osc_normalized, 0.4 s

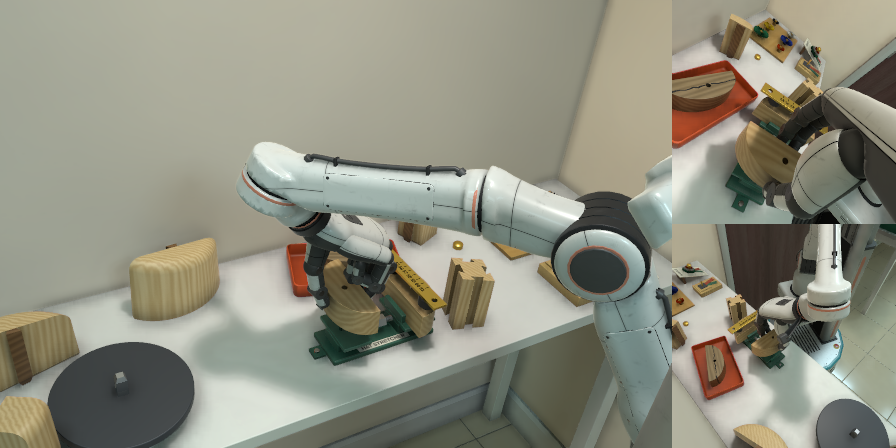R 417 398 923, 1 0 -100, 36 -93 1, 50, tips 21 30 176, 33 101 178, 9 101 178, -14 60 80, -31 59 72. Base. Camera -464 561 1681, 81 -13 -57, -11 -99 6

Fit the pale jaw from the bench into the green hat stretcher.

[-0.003, 0.008, -0.061, 0.000, 0.000, 0.000, 0.48, 0.000, 0.000, 0.000, 0.000, 0.000, 0.000, 0.000, 0.000, 0.000, 0.000, 0.000, 0.000, 0.000, 0.000, 0.000, 0.000, 0.000, 0.000]
